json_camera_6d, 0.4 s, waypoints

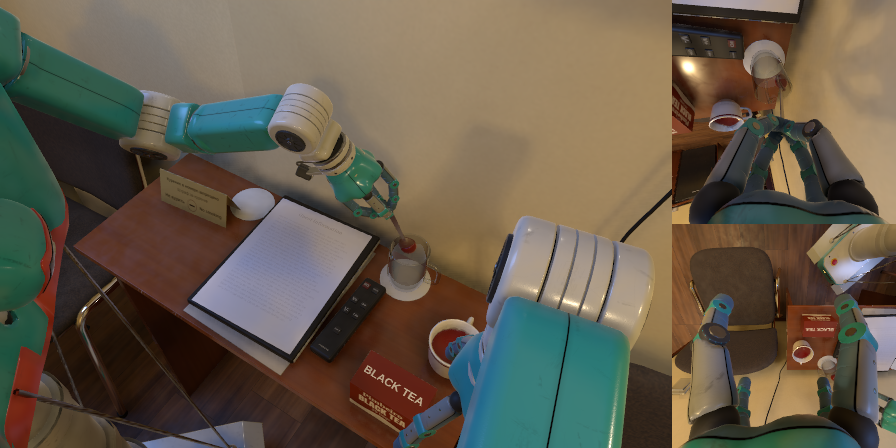R 128 176 441, 1 65 76, -21 -74 64, 126, tips 0 -73 123, 72 0 123, 0 72 123, -72 0 123. L 77 -25 794, 57 51 64, -27 -61 74, 0, tips 0 2 121, 5 0 122, 0 -7 122, -7 0 122. Camera 1517, -2 -65 -76
{"right": {"position": [0.128, 0.176, 0.441], "rotation": [-0.978, 0.166, -0.124, -0.207, -0.738, 0.643], "gripper": 0.126, "thumb": [0.000, -0.073, 0.123], "index": [0.072, 0.000, 0.123], "middle": [0.000, 0.072, 0.123], "ring": [-0.072, 0.000, 0.123]}, "left": {"position": [0.077, -0.025, 0.794], "rotation": [-0.773, 0.598, 0.211, -0.274, -0.615, 0.740], "gripper": 0.000, "thumb": [0.000, 0.002, 0.121], "index": [0.005, 0.000, 0.122], "middle": [0.000, -0.007, 0.122], "ring": [-0.007, 0.000, 0.122]}}

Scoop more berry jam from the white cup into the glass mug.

{"right": {"position": [0.128, 0.176, 0.441], "rotation": [-0.978, 0.167, -0.124, -0.207, -0.738, 0.643], "gripper": 0.126, "thumb": [0.000, -0.073, 0.123], "index": [0.072, 0.000, 0.123], "middle": [0.000, 0.072, 0.123], "ring": [-0.072, 0.000, 0.123]}, "left": {"position": [0.074, -0.028, 0.768], "rotation": [-0.798, 0.506, 0.326, -0.136, -0.679, 0.721], "gripper": 0.000, "thumb": [-0.001, -0.014, 0.110], "index": [-0.023, -0.008, 0.098], "middle": [-0.003, 0.032, 0.076], "ring": [0.033, -0.001, 0.066]}}
